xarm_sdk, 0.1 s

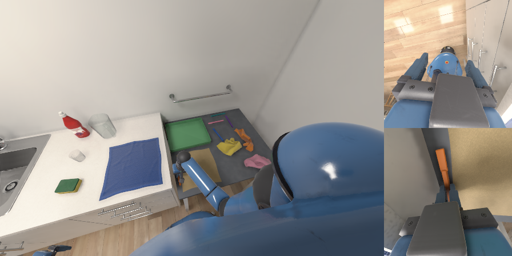R 420 -82 799, 3 21 -98, -17 -96 -21, 12. L 251 515 877, 0 0 -100, 85 -53 0, 94. Base. Head -25 50. Camera 100 -32 1651, 58 -27 -77, -42 -91 0
right.set_servo_cartesian([419.6, -82.5, 799.1, -167.9, 0.1, -9.8])
right.set_gripper_position(107)
left.set_servo_cartesian([251.3, 515.2, 877.4, -180.0, 0.0, 58.0])
left.set_gripper_position(850)
base.move(0.0, 0.0, 0.0)
head.move(-24.9, 49.9)

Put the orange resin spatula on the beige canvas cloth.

right.set_servo_cartesian([420.8, -92.5, 816.5, -168.7, -0.2, -11.4])
right.set_gripper_position(84)
base.move(0.0, -0.1, 0.0)
head.move(-24.8, 50.0)
